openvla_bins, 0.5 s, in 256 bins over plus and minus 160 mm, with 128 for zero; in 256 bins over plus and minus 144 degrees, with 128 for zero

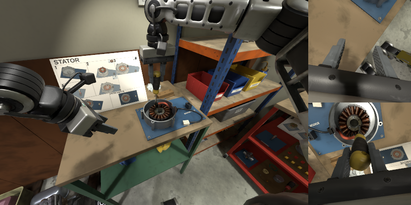R 10 -94 414, -1 75 66, -95 21 -25, 32. L -150 72 332, 33 44 83, 73 44 -52, 54. Base. Head -14 40. Camera 420, 0 -76 -65

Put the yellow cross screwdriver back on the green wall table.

128 119 120 128 125 125 53 135 120 121 120 120 104 132 128 128 128 128 128
